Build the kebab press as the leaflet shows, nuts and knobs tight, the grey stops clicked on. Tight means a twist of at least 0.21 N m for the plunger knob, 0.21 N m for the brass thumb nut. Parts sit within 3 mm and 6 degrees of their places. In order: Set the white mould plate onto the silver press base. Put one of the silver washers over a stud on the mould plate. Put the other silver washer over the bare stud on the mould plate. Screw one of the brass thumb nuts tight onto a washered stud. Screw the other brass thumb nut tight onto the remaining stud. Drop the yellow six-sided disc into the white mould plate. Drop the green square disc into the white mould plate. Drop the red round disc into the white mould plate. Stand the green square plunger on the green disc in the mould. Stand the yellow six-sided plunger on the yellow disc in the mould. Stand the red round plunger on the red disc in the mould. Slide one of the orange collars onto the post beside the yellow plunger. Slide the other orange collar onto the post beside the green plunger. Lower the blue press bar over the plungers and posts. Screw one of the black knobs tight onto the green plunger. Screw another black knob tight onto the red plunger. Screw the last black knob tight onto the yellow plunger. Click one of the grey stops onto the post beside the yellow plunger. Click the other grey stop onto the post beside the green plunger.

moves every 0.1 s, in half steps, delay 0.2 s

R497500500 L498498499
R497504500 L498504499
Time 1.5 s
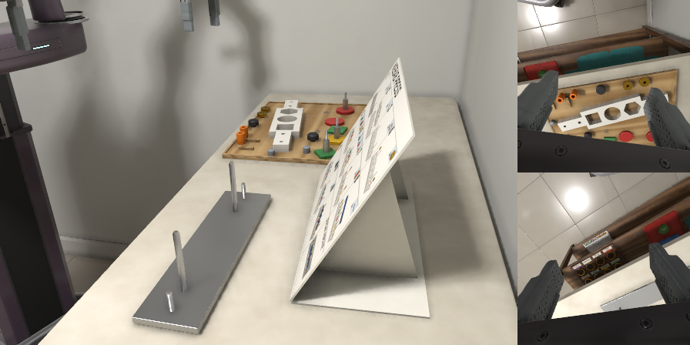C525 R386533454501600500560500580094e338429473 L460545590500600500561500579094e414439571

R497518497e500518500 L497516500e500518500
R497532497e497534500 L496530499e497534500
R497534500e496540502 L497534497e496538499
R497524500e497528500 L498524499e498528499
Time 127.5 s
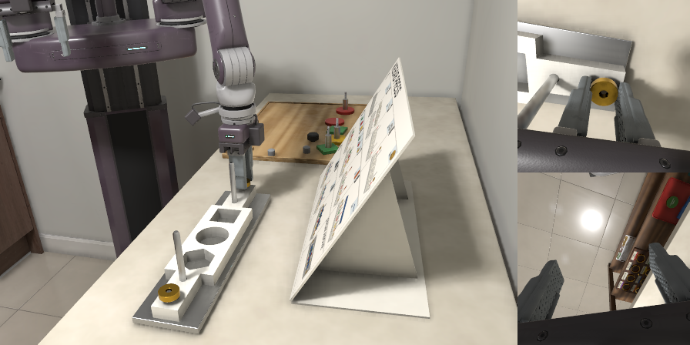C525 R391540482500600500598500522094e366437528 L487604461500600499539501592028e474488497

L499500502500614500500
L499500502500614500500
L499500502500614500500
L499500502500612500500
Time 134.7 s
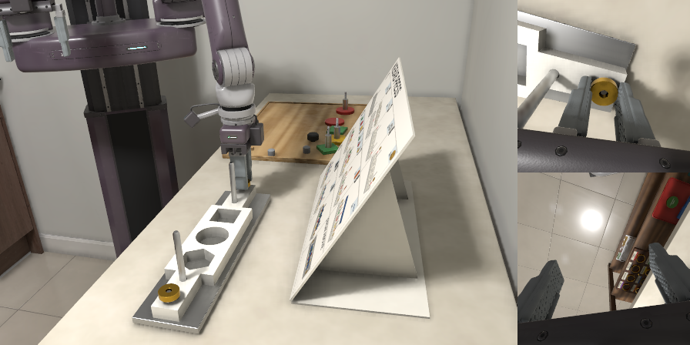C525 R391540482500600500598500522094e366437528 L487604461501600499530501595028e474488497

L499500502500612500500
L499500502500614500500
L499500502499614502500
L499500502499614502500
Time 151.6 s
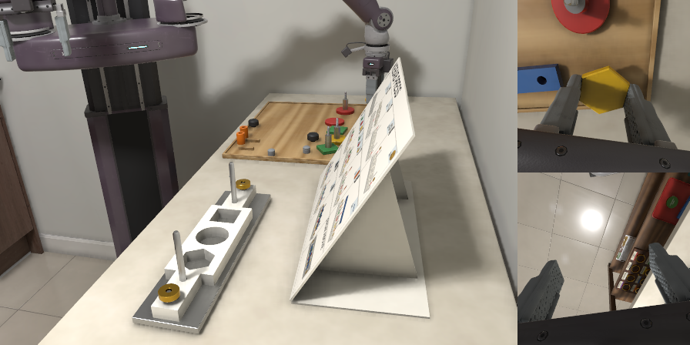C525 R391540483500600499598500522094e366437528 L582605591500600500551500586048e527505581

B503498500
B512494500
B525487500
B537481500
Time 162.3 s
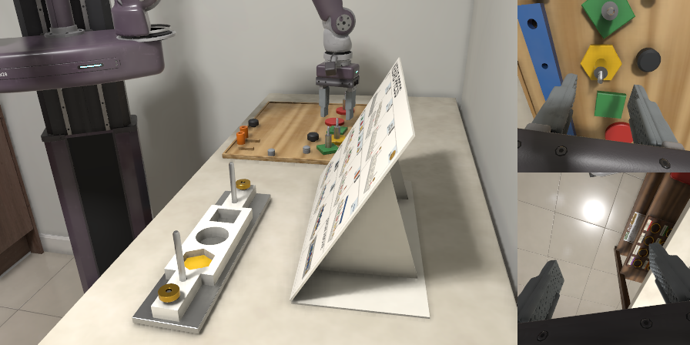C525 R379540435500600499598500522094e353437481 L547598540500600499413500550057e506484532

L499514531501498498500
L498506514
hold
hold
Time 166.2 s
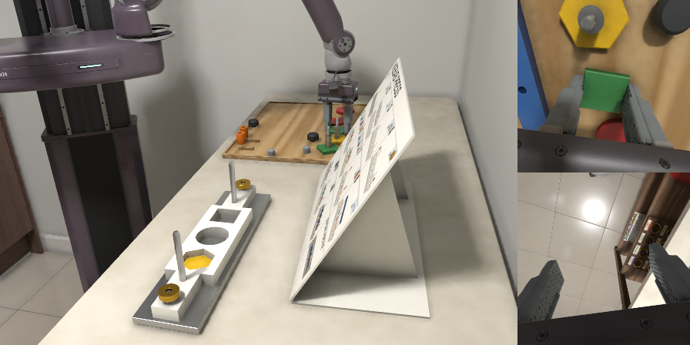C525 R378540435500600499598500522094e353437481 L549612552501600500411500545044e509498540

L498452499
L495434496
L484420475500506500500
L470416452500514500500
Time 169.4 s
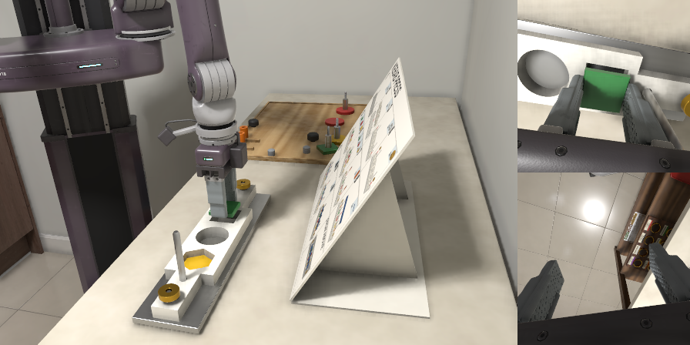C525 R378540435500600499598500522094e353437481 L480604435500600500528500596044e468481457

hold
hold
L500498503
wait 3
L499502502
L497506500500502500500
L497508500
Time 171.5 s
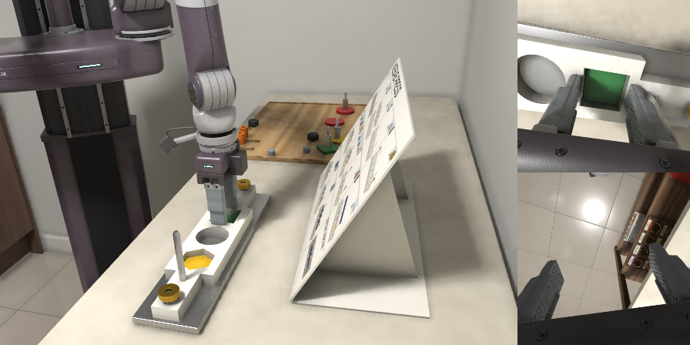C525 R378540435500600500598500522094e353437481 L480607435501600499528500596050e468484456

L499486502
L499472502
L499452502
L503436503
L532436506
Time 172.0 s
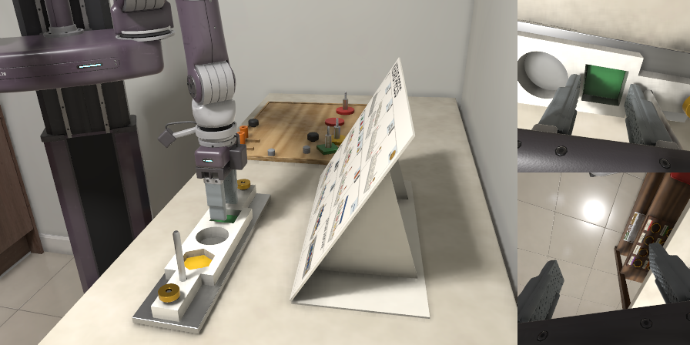C525 R378540435500600500598500522094e353437481 L480603435501600499528501596050e468481457

L563450516
L586468533
L594482551502500501517
L593488566
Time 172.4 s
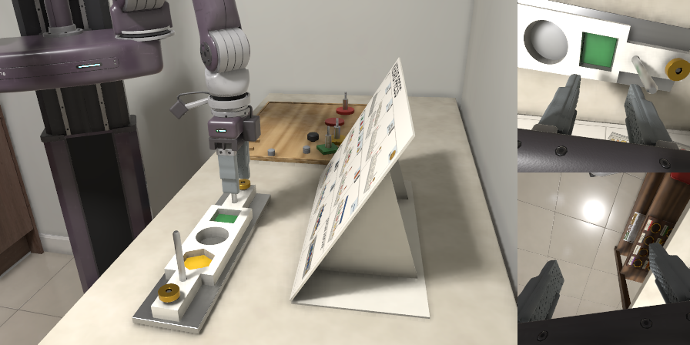C525 R378540435500600500598500522094e353437481 L488592437501600499528501596050e470472463

L587490577
L580492584
L575494590
L570496593
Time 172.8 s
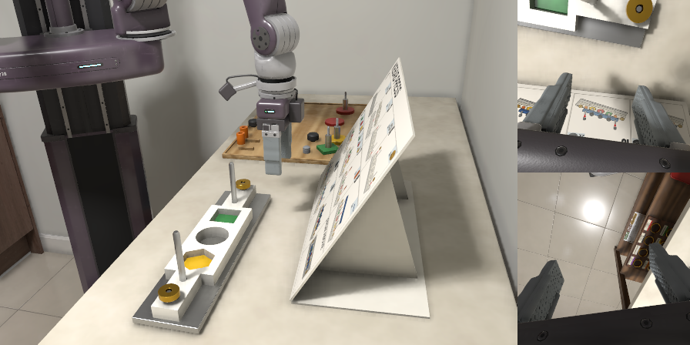C525 R379540435500600500598500522094e353437481 L508589451499600499528501596067e482471473

L567498594501498498500
L564500597
L562500600
L559500603
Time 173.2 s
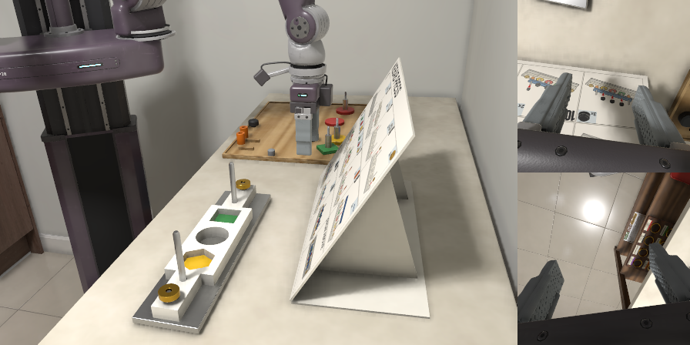C525 R379540435500600500598500522094e353437481 L523589470500600499528501596067e491471486

L555502604
L552504604
L551504606
L546506608501498498500
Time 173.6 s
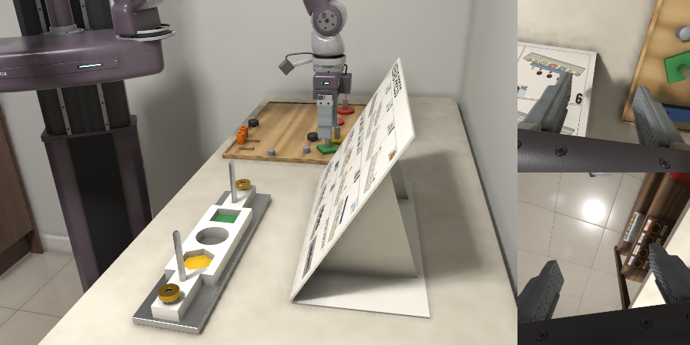C525 R379540435500600500598500522094e353437481 L535589491500600499528501596067e499472500

L544508608
L541508608
L538510611
L534512613
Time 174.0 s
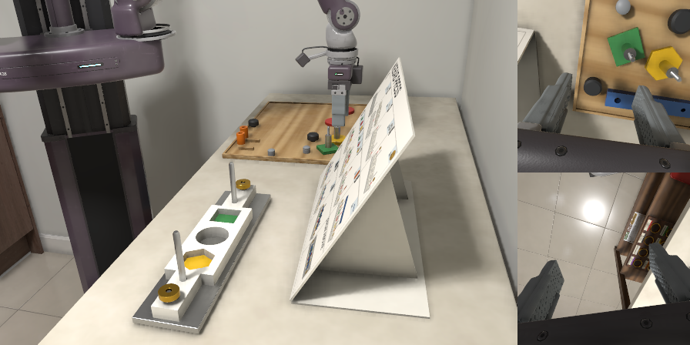C525 R379540435500600500598500522094e353437481 L545591514500600499527501596067e504476514

L530514611
L524516612
L517518614
L506522614
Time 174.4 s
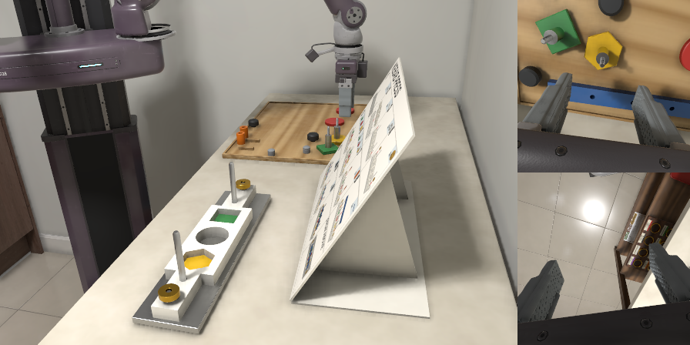C525 R379540435500600499598500522094e353437481 L552594537500600499527501596067e507482528

L496526608
L486528592
L479526572501498498500
L479520548
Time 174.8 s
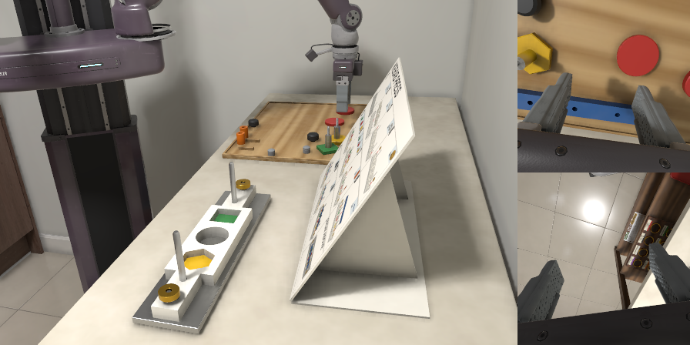C525 R379540435500600499598500522094e353437481 L553599560500600499527501596067e507490542

L482512529
L489504512
hold
hold
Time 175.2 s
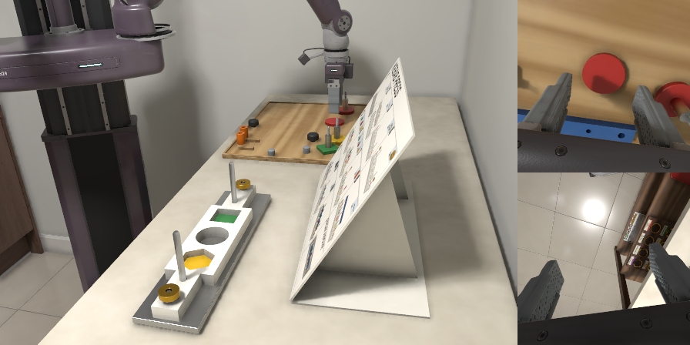C525 R378540435500600499598500522094e353437481 L549602569500600499526501597067e505494549

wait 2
L498498499
hold
L497498497
hold
L498498499
hold
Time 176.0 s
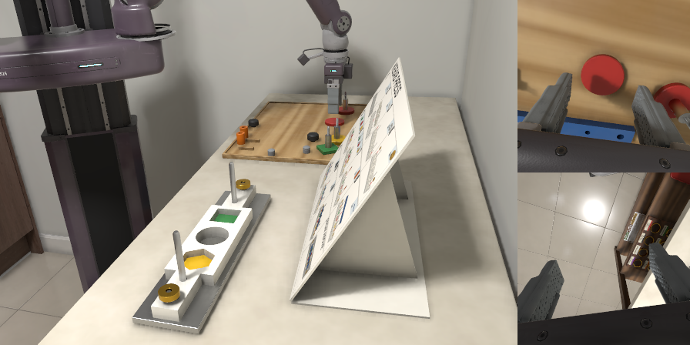C525 R378540435500600499598500522094e353437481 L549603569501600500526500597067e505494549

L498500499
L498506499
L498514499
L497524497
L497530497
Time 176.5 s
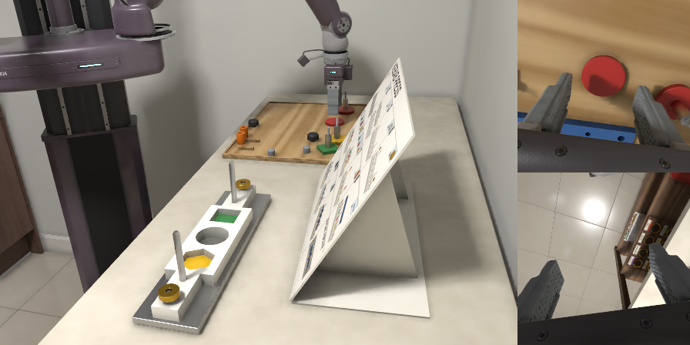C525 R378540435500600499598500522094e353437481 L549604569500600500526500597067e505495549

L497532497
L498524499
L498514499
L498508499
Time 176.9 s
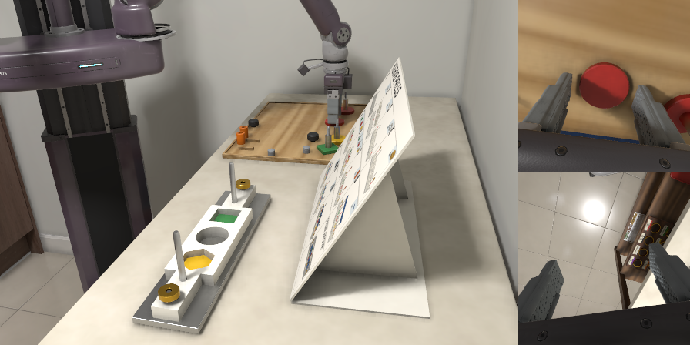C525 R379540435500600499598500522094e353437481 L549610569500600500526500597067e506500550

hold
hold
L497496500501500498460
L497496500500500500460
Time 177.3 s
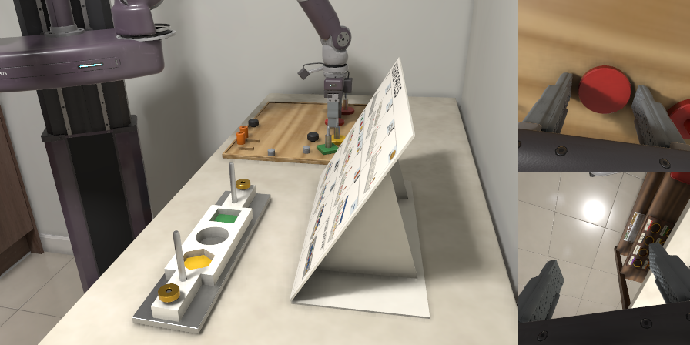C525 R378540435500600499598500522094e353437481 L549612569500600500526500597067e507502550

L498498499500500500460
L498498499500500500490
L498498499500500500490
L500498500500500500490
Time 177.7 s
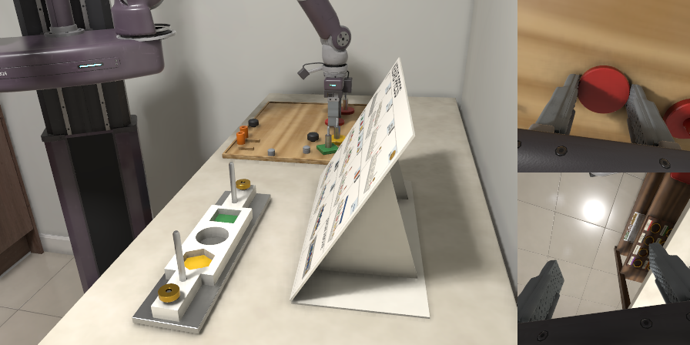C525 R378540435500600499598500522094e353437481 L549612569501600500526500597053e506502550

hold
L497498500
hold
hold
hold
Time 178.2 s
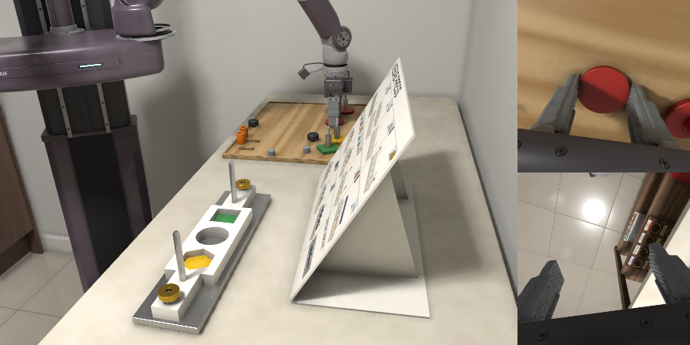C525 R378540435500600499598500522094e353437481 L549612569501600500526500597053e507502550

L498486499
L498472496
L501454487
L500440473
L494436444
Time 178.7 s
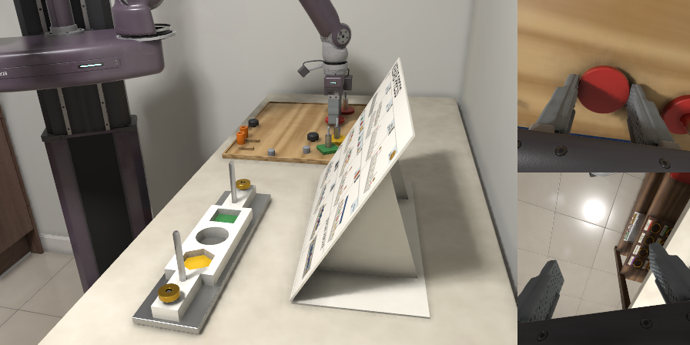C525 R379540435500600499598500522094e353437481 L549609569501600500526500597053e506500550

L486440416
L475452398
L468462392
L463474390
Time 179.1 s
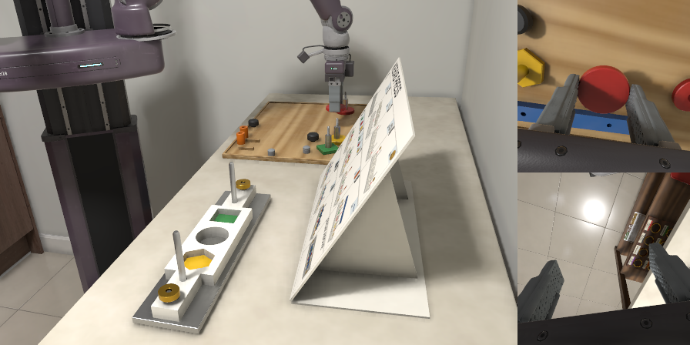C525 R378540435500600499598500522094e353437481 L548597558501600500526499597053e505487543

L460480391
L455486391
L452490391
L452494391
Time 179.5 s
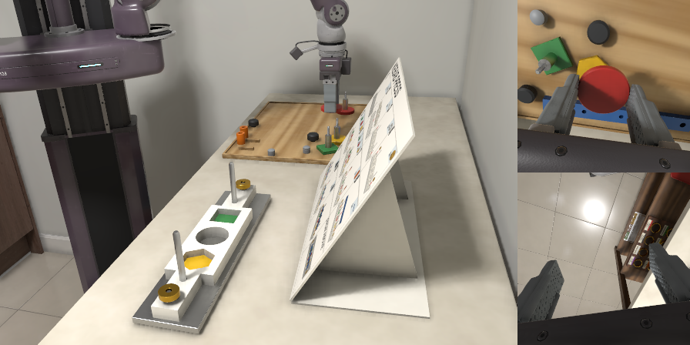C525 R378540435500600499598500522094e353437481 L542591536501600500526499597053e503476529

L452496391
L448500393
L448502393
L447504394
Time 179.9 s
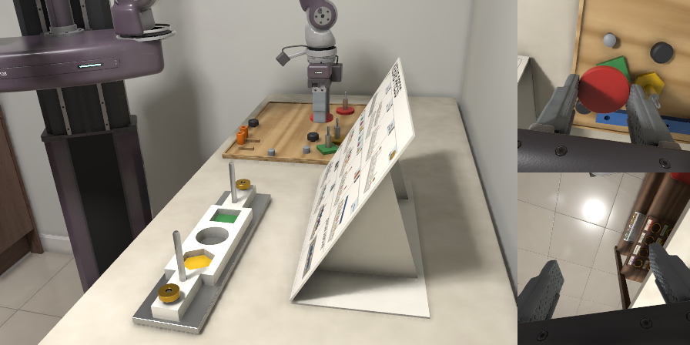C525 R378540435500600499598500522094e353437481 L532590513501600500526499597053e499471514

L447504394
L445506396
L444508397
L444510397
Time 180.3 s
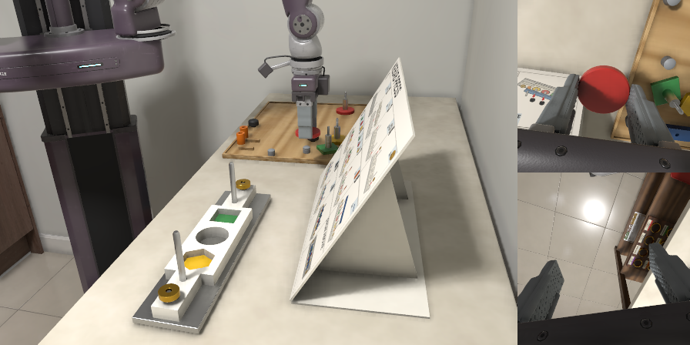C525 R379540435500600499598500522094e353437481 L522591491501600500526499597053e495470499

L442510396
L441512397
L440512399
L438514400
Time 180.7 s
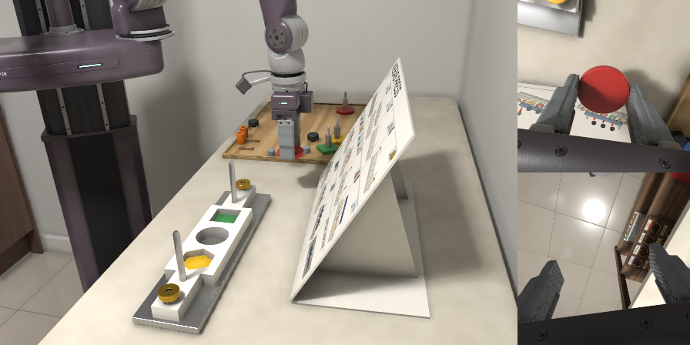C525 R379540435500600499598500522094e353437481 L511593469501600500526499597053e488471483

L438516400
L437516402
L433518404
L430518407
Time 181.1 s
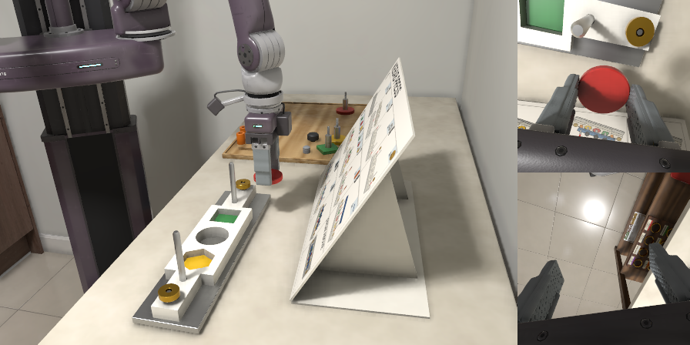C525 R378540435500600499598500522094e353437481 L499596448501600500526500597053e479475469

L431520412
L436520428
L443518444
L455514463
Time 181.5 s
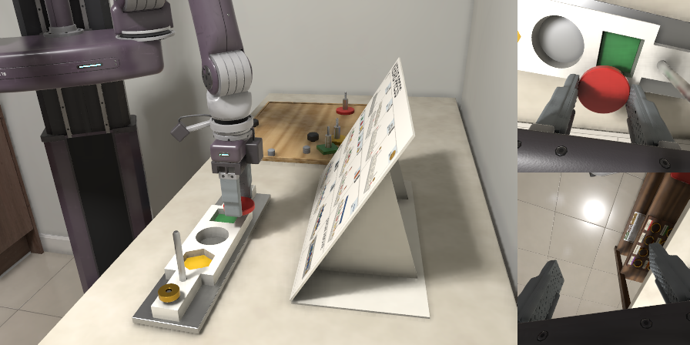C525 R378540435500600499598500522094e353437481 L485600428501600500526500597053e469481457

L470508479
L485504492
hold
L499498502
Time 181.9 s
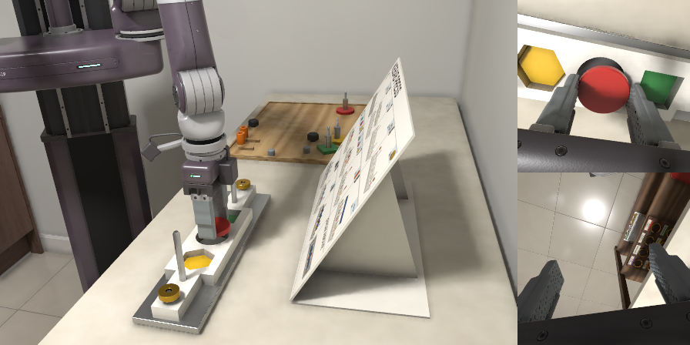C525 R378540435500600499598500522094e353437481 L476604419500600500526500597053e463486452

hold
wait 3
L499498504
hold
hold
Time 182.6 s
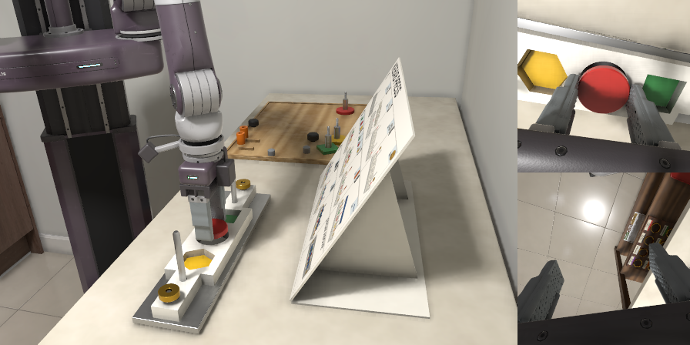C525 R378540435500600500598500522094e353437481 L475604419500600499526501597053e462486452

hold
L500502500
L498506499
L498508499
L498510499
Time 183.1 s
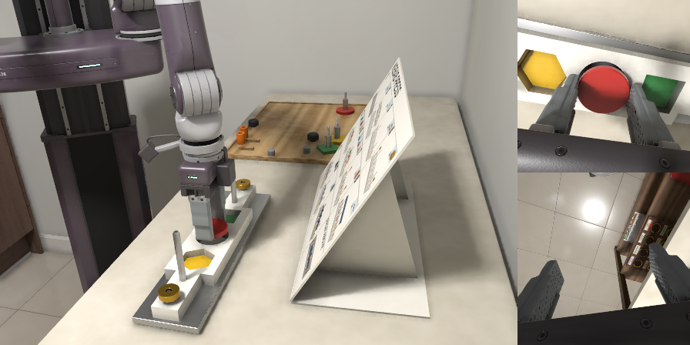C525 R378540435500600500598500522094e353437481 L475604419500600499526501597053e462486452

L499508502
L499506502
hold
hold
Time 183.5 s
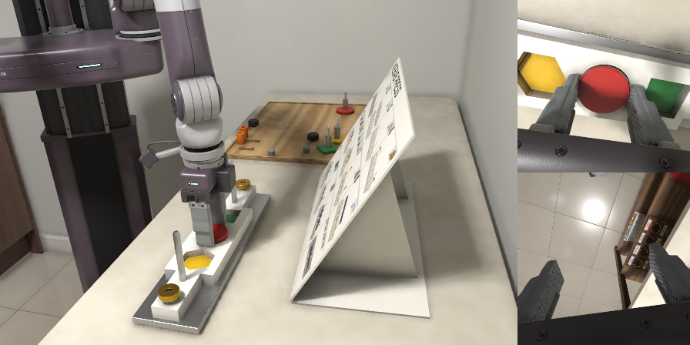C525 R378540435500600500598500522094e353437481 L475606419500600499526501597053e463488451

hold
L499498502500500500510
L499498502500500500507
hold
hold
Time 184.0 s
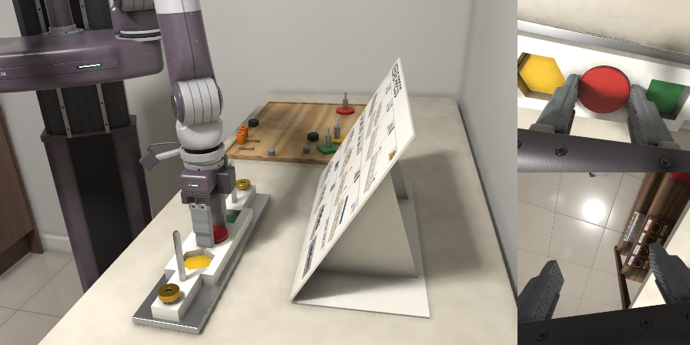C525 R378540435500600500598500522094e353437481 L475607419500600499526501597063e463488451

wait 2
L500488503
L505478507
L523472520500498500500
L542472537500494500468
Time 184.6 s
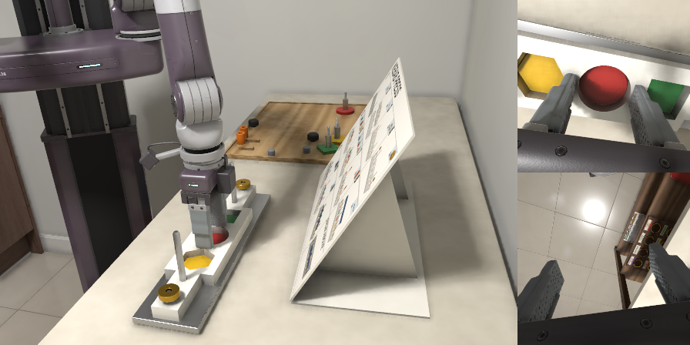C525 R378540435500600500598500522094e353437481 L475606419500600499526501597060e463488451

L558472559500490500500
L567474575500488500500
L569478585501486498500
L568482589501486498500
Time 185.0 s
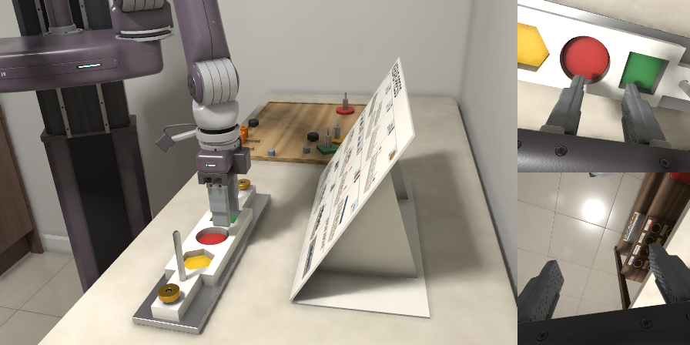C525 R378540435500600500598500522094e353437481 L483601426500600499522501597028e468482456

L565484592501484498500
L564484594501484498500
L563486595501484498500
L560488598503482500500
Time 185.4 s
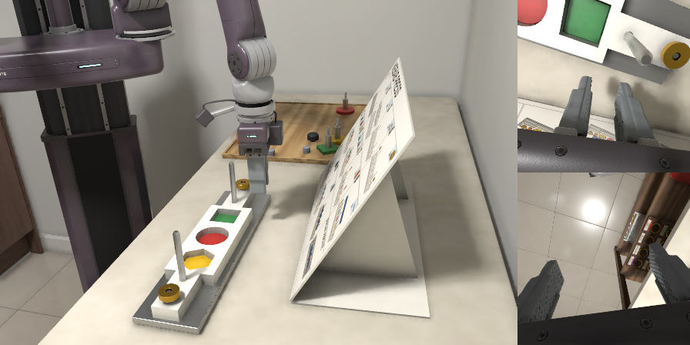C525 R378540435500600500598500522094e353437481 L498597444500600499512501599028e478476468

Re500502500 L559488600503482500500e548486561
L559488600501482498500
L556490600501482498500
L555492601501482498500
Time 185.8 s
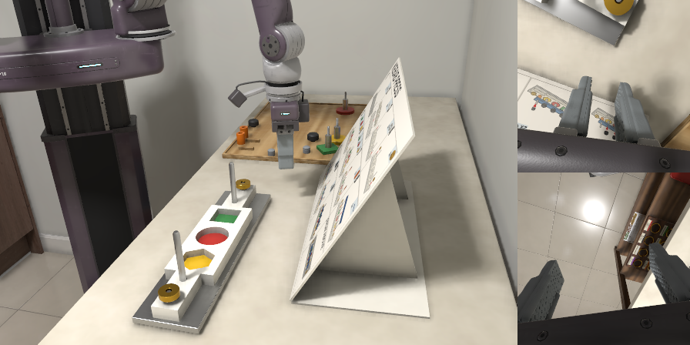C525 R378540435500600500598500522094e353437481 L511594464500600499499501600028e488473481

L553492603503484500500
L550492603503484500500
L548494603501484498500
L543496602501486498500
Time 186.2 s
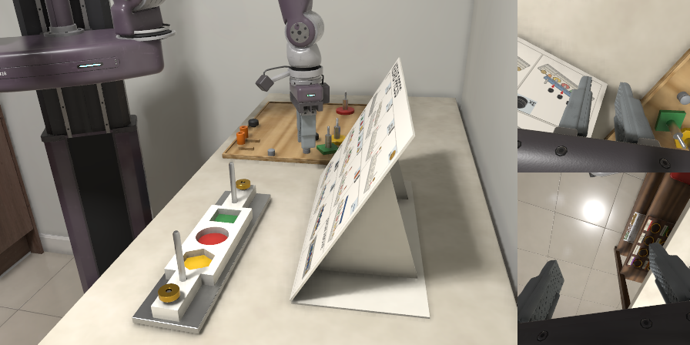C525 R379540435500600500598500522094e353437481 L523593485500600499487501599028e496472495

L535496590501490498500
L526496573501492498500
L518498553
L509498535503498500500
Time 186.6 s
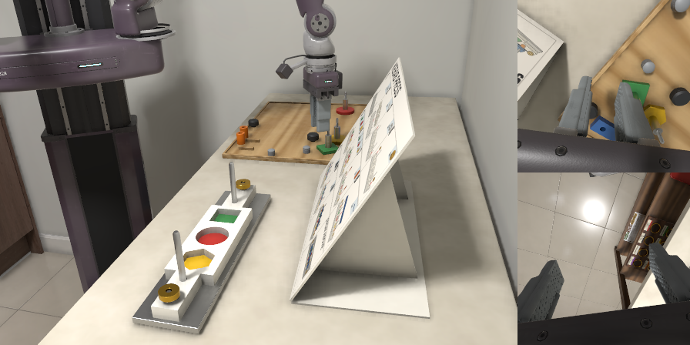C525 R379540435500600500598500522094e353437481 L532592505501600499477501597028e500472510

L504498517
hold
hold
hold
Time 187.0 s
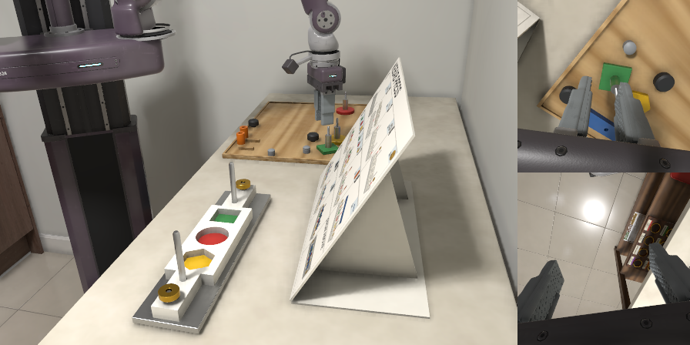C525 R378540435500600499598500522094e353437481 L535592513501600500475500597028e501473515

L499498502
L502498507
L508498521
L512498529
